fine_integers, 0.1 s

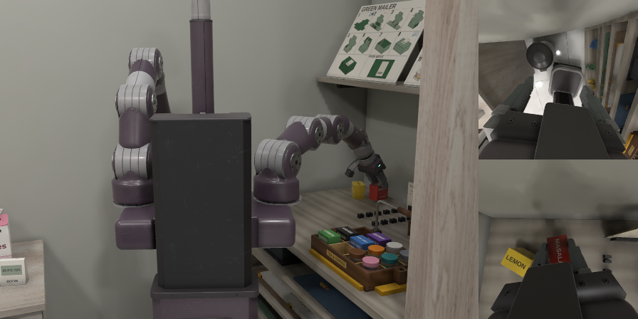R 602 -627 77, 30 -49 -82, -85 -53 0, 39. L 431 162 132, 0 0 -100, 0 -100 0, 94. Base. Camera -1270 -67 605, 97 -2 -22, -2 -100 -1
60215,-62717,7702,24063,-13244,7548,3875,43095,16170,13248,-31402,1,36,9400,0,0,0

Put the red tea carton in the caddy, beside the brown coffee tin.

59772,-62583,12145,24156,-13123,7436,3636,43072,16192,13249,-31414,1,30,9400,-6,6,3
